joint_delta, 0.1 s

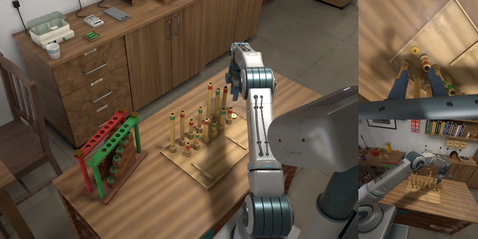R joints 47 57 -2 56 1 67 -97, 513 -502 156, -1 0 -100, -75 66 1, 36. Torso joints 595. Base. Camera -96 516 1119, 49 -53 -69, -74 -68 0

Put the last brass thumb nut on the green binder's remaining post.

R516553513481488466440500
